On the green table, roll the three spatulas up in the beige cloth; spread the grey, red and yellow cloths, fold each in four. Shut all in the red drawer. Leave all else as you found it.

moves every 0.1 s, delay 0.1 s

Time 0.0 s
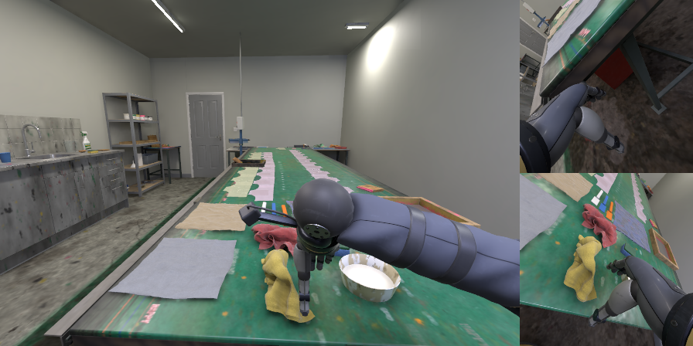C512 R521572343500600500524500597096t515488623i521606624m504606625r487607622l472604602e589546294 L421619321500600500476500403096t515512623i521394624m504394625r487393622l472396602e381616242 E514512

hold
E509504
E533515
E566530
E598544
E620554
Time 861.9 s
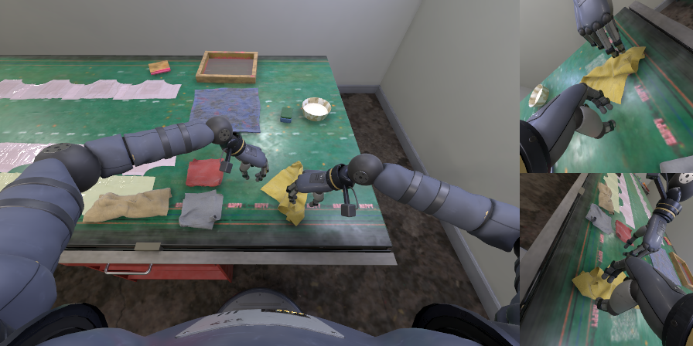C555 R532648329499600501405498530036t515522625i524573625m506573625r490540567l479540560e619589276 L493650354489599500401489492020t515470625i524436625m506436625r490460566l478461560e411581312 E500555

R490504504500486500500t500501500i500501500m500499500
R491506504500486500500t500505499i500498500m500498499r500500499l500500499
R493507503500488500500t500501500m500499500l500499500
R495507502500492500500t500504499i500498500m500498500
R497507500500496500500t501508498i499497499m500496499r500500497l500500498
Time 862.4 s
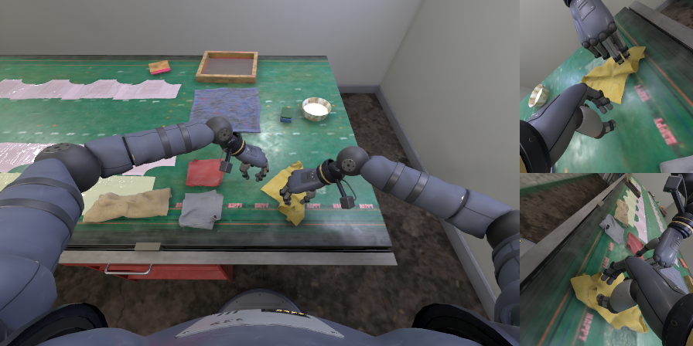C555 R527651331498600500400498506027t515527624i524569625m506569625r490540566l479539559e614592282 L493650354489599499401489492020t515470625i524436625m506436625r490460566l478461560e411581311 E500555

R499509500t500498500i500499500m500500501r500500501l501500500
R499510500m500501501r500500501
R500511500l500500501
R500512500
R500511499
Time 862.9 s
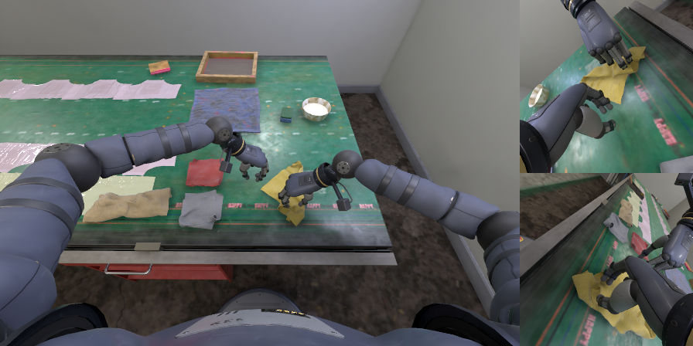C555 R527657331498600500400498504028t515525624i524568625m506568626r490540566l479539559e611595283 L493650354489599499401489492020t515470625i524436625m506436625r490460566l478461560e411581311 E500555

R500508499
R500505500
hold
R500500500
hold
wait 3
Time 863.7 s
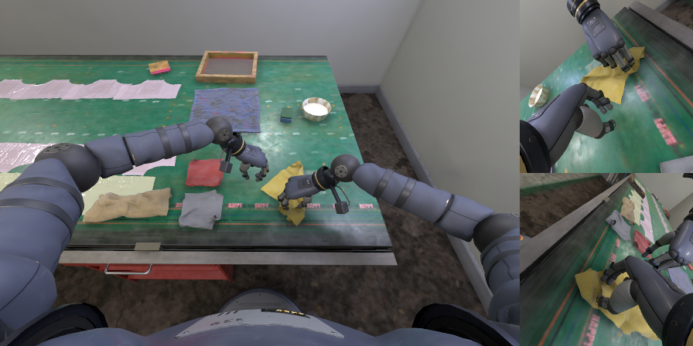C555 R527659331498600500400498504028t515525624i524568625m506568626r490540566l478539559e610596282 L493650354489599499401489492020t515470625i524436625m506436625r490460566l478461560e411581311 E500555

R500501500t500500501
hold
R500501500
R500502500
hold
R500501500t500500499m500501499
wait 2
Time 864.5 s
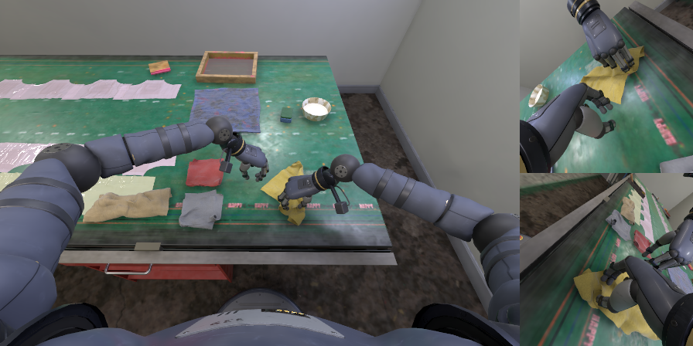C555 R527659331498600500400498504028t515525624i524568625m506568625r490540566l478539559e610596282 L493650354489599500401489492020t515470625i524436625m506436625r490460566l478461560e411581311 E500555

hold
Ri500501500
Rt500504499i500499500m500499500r500500499
Rt501509498i499496499m500497499r500500497l501500498
Rt501515496i499493498m500494498
R501500500t501518495i499491498m500492498r500500497l501501497
Rm500493498r500500497
